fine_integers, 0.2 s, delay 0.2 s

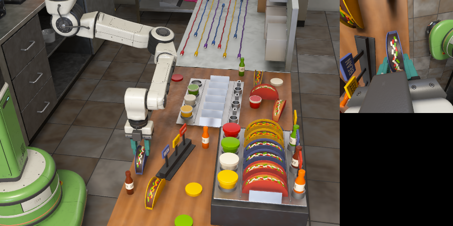R 601 -375 892, 0 0 -100, -98 18 0, 37. Base. Camera 725 -1620 1917, -1 82 -57, 100 -2 -4
60069,-37498,89165,-20166,24083,-27,3681,0,0,0

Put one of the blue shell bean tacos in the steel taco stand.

64994,-31548,92200,-16838,26524,-46,3612,0,0,0
